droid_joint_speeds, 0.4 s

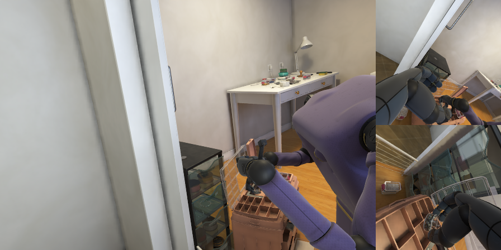R joints 23 25 -27 125 -13 -97 33, 499 -261 452, -18 -30 -94, 98 -17 -13, 27, tips 15 16 105, 26 59 107, 7 59 107. L joints 57 32 -15 118 97 -75 55, 544 101 771, -53 -81 -25, -85 49 20, 45, tips 16 -10 106, 26 -71 107, 7 -71 107. Torso joints 19. Camera 655 947 1142, 12 -96 -25, -99 -9 -13

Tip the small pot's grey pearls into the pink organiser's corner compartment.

[0.00, 0.00, 0.00, 0.00, 0.00, 0.00, 0.00, 0.85, 0.000, 0.000, 0.000, 0.000, 0.000, 0.000, 0.000, 0.000, 0.000, 0.00, 0.00, 0.00, 0.00, 0.00, 0.00, 0.00, 0.45, 0.000, 0.000, 0.000, 0.000, 0.000, 0.000, 0.000, 0.000, 0.000, 0.000]
